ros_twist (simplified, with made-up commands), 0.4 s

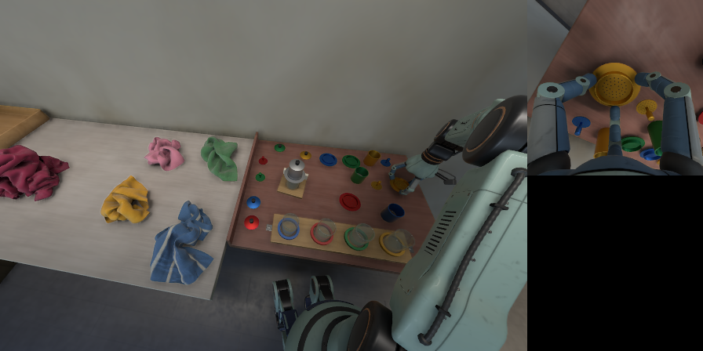R 398 -399 831, 0 0 -100, 0 100 0, 64, tips 0 -39 146, 35 20 147, -35 20 147. Base. Camera 52 202 1426, 59 -6 -80, -10 -100 0

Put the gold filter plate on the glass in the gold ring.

twist: {linear: {x: -0.106, y: 0.077, z: 0.111}, angular: {x: 0.00, y: 0.00, z: 0.00}}
gripper: {position: 0.049}
thumb: {thumb_x: 0.000, thumb_y: 0.000, thumb_z: 0.000}
index: {index_x: 0.000, index_y: 0.000, index_z: 0.000}
middle: {middle_x: 0.000, middle_y: 0.000, middle_z: 0.000}
cmd_vel: {linear: {x: 0.000, y: 0.000}, angular: {z: 0.000}}
